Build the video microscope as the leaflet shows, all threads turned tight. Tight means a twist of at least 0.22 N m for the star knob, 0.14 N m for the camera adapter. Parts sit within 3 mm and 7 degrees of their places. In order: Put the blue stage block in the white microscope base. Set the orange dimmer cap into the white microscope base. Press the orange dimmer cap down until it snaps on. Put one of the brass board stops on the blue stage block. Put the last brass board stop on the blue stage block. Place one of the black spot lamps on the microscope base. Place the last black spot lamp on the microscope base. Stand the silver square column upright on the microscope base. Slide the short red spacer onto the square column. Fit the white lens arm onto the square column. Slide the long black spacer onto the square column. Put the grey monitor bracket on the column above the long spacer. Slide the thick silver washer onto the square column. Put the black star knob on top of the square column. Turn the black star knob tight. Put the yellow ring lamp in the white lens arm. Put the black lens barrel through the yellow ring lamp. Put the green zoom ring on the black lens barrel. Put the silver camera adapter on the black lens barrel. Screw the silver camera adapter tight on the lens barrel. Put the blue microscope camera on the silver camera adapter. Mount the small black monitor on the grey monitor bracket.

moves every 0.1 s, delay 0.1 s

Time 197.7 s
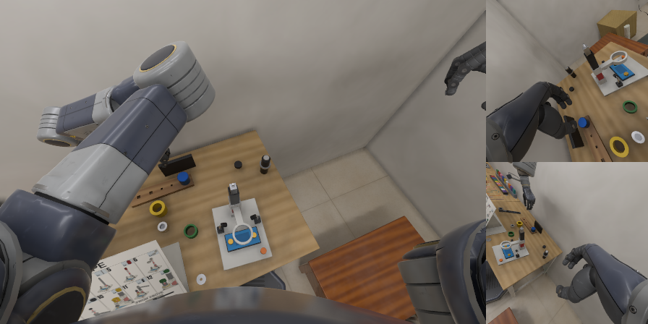C561 R606570324489599488423499564044t515517624i524576626m506576625r490540566l479539559e629553246 L436640327500600500407500464033t515477624i524429625m506429625r490460566l478461560e476558315 E500560

R547509504507487494500e499500516
R542519503506488494500e499505513
R531534502505491496500e500513507
R518544501503495497500
R508550499502498498500
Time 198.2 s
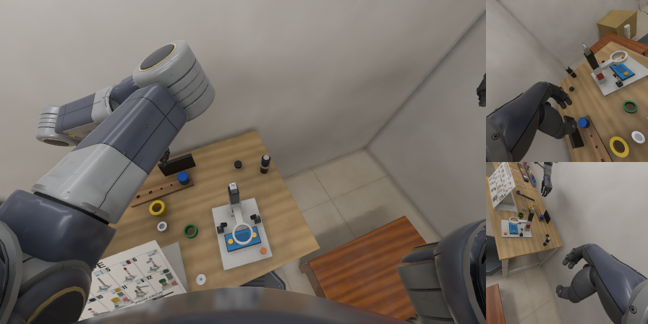C561 R629580326498600498412500547044t515517624i524576626m506576625r490540566l479539559e628553252 L436639327500600500407500464033t515477624i524429625m506429625r490460566l478461560e476557315 E500560

R503551499501499499500
R502551499e498526497
R501551499e497523496
R501551499501499499500e496524497
R502552499e495525501
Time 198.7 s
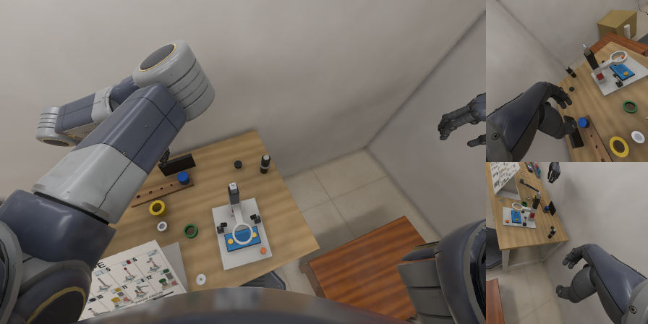C561 R631606327500600499411500546044t515517624i524576626m506576625r490540566l479539559e628568249 L436639327500600500407500464033t515477624i524429625m506429625r490460566l478461560e476557315 E500560

R502551499e494525503
R502550499e493525505
R501543499
R500533499
R500519498
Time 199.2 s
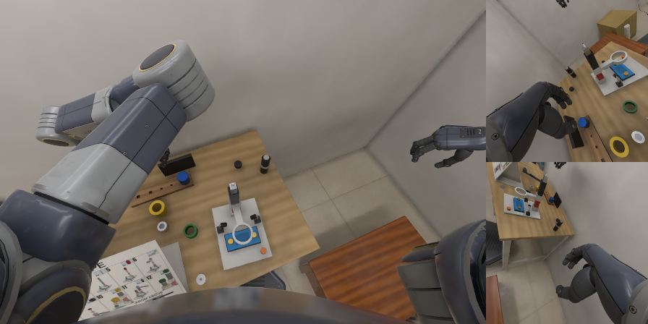C561 R633634327500600499411500545044t515517624i524576626m506576625r490540566l479539559e624581250 L436639327500600500407500464033t515477624i524429625m506429625r490460566l478461560e476557315 E500560

R499506498
hold
hold
R499498499500499500500
hold
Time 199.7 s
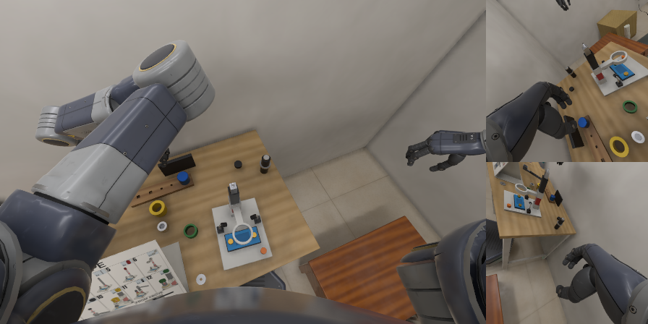C561 R633639327500600499410500545044t515517624i524576626m506576625r490540566l479539559e623584251 L436639327500600500407500464033t515477624i524429625m506429625r490460566l478461560e476557315 E500560

hold
L500500499
hold
L499500499
hold
hold
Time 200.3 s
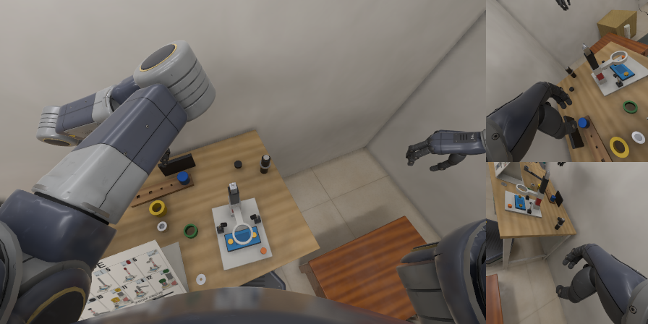C561 R633639327500600499410500544044t515517624i524576626m506576625r490540566l479539559e623584251 L436639327500600500407500464033t515477624i524429625m506429625r490460566l478461560e476557315 E500560

B499502500
B495511500
B489525499
B483537499
R491494495501500499500 B481541500
B484536501
